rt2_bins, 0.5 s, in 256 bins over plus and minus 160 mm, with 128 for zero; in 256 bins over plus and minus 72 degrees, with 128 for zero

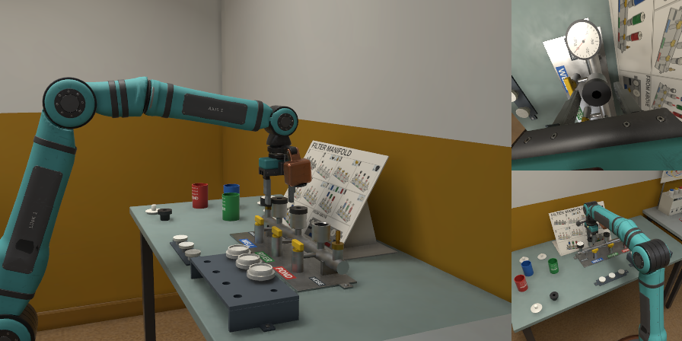R 790 64 120, 0 0 -100, 99 13 0, 61. Camera 380 -1315 439, 24 96 -16, 97 -24 0

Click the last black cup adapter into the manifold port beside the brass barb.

0 127 130 150 128 129 127 97
